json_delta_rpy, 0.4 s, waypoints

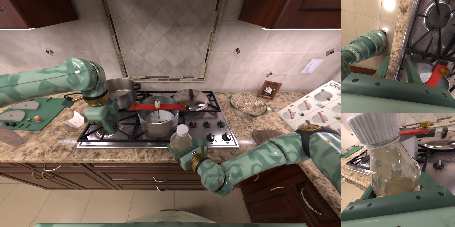R 385 -39 135, 81 48 -34, 51 -86 -1, 92. L 396 225 244, 0 -1 -100, 100 -1 0, 44. Base. Head 0 45. Camera 112 1 594, 71 0 -71, 0 -100 0

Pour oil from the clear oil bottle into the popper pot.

{"right": {"position": {"x": 0.0, "y": -0.4, "z": 0.5}, "grip": 0.74}, "left": {"position": {"x": 0.1, "y": -0.5, "z": 0.1}, "rotation": {"roll": 0.1, "pitch": 0.0, "yaw": -0.1}}, "base": {"forward": 46.4, "left": -40.5, "turn_left": 0.0}}
